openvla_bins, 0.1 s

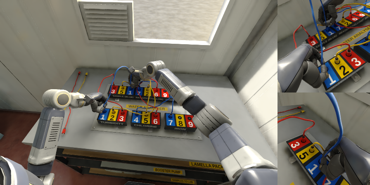R -49 -38 748, -34 72 61, -38 -69 61, 0, tips 18 40 104, 19 54 106, 7 45 63, -10 43 56, -22 42 51. L -175 85 633, 33 70 63, -27 71 -65, 0, tips 18 -39 104, 19 -53 105, 7 -45 63, -10 -43 56, -22 -42 51. Base. Camera 1387, 0 -68 -73

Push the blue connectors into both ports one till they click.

128 120 122 128 128 128 0 128 128 128 128 128 128 128 128 128 128 128 128 128 128 128 128 124 125 128 128 128 0 128 128 128 128 128 128 128 128 128 128 128 128 128 128 128 128 128 128
